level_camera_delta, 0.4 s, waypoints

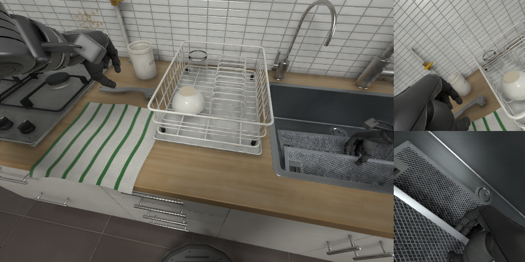R 578 555 341, -6 93 -36, 15 36 92, 38, tips 15 21 124, 21 74 125, 4 73 125, -12 72 122, -27 75 110. L -189 221 354, 5 94 35, -13 35 -93, 14, tips 15 -26 124, 15 -67 125, 7 -43 74, -10 -40 66, -22 -40 59. Base. Head 0 45. Camera 612, 0 76 65, 100 0 0

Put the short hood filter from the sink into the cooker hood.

R498454478496500500485t500500500i499492499m500493499r500501500l500500500 L500500500500500500501t500500500i499500500m500501499r500500500l500500500 B500500500
